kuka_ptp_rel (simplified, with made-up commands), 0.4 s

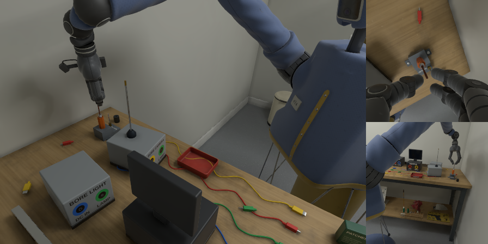R joints 132 0 -142 69 -73 50 -144, 912 -88 172, 1 -21 -98, 28 -94 20, 11, tips 0 -18 177, 15 16 178, -15 16 178. Torso joints 467. Base. Camera 715 666 552, -13 -83 -55, -99 13 3

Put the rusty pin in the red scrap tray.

PTP_REL {A1 -0.55, A2 0.41, A3 0.45, A4 0.73, A5 0.57, A6 -1.03, A7 1.00}
GRIP(11.6)
